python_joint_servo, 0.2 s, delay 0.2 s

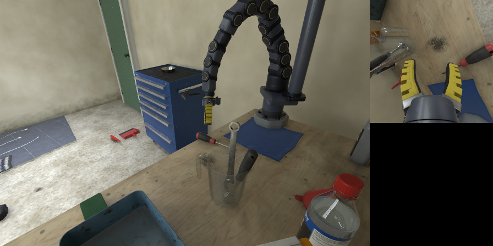R joints -20 12 -9 29 -94 -13 -48, 336 266 151, 4 51 -86, 8 -86 -50, 58. Camera 342 891 496, 12 -87 -49, -99 -10 -6
arm.servo_j([-0.353, 0.207, -0.156, 0.515, -1.646, -0.222, -0.832])
arm.gripper.move(0.058)

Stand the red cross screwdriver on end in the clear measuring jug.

arm.servo_j([-0.010, 0.264, -0.323, 0.438, -1.862, -0.321, -0.169])
arm.gripper.move(0.057)
